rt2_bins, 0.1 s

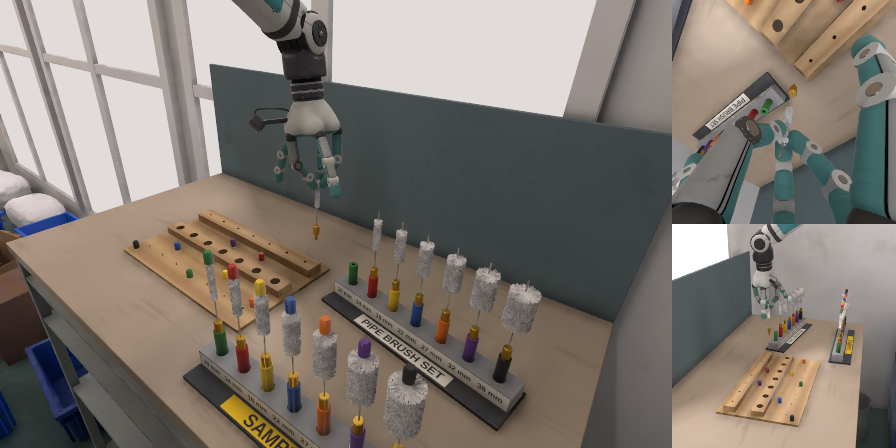R 675 139 229, 2 -17 -98, 100 6 0, 4, tips 0 -9 146, 92 -30 143, 6 8 147, -6 8 147, -94 -31 143. Base. Camera 288 -454 517, 52 71 -47, 81 -58 2

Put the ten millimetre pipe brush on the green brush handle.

0 132 111 129 128 128 128 255 128 128 128 128 128 128 128 128 128 127 127 128 131 129 130 128 128 128
